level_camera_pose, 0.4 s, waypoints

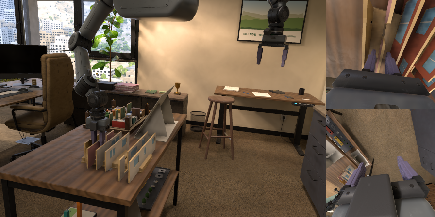R 493 64 1169, 0 100 0, 83 0 -55, 94. L -272 460 1077, 0 100 0, 97 0 -25, 28. Base. Camera 544, 1 25 97, 100 -5 0
R623516542500600500583500445094 L432615519500600500597500475028 B500500500

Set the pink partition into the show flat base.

L432615519500600500596500473000
